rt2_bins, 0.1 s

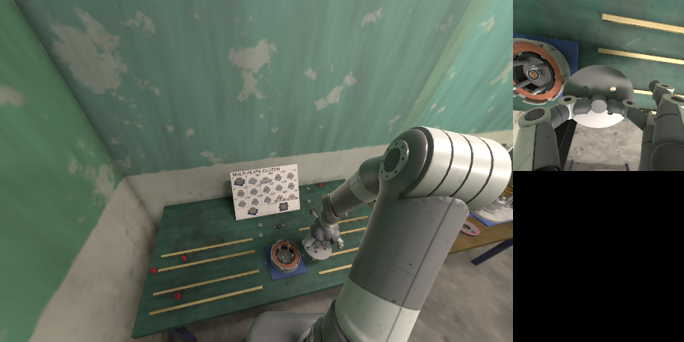R 441 -106 106, 1 -1 -100, 31 -95 1, 20, tips 0 -22 156, 30 95 176, 0 21 159, -30 95 176. Base. Camera 26 159 865, 78 2 -63, 3 -100 0

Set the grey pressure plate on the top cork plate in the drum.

0 126 146 129 128 129 124 246 128 128 128 128 128 128 128 128 128 128 128 128 128 128 128
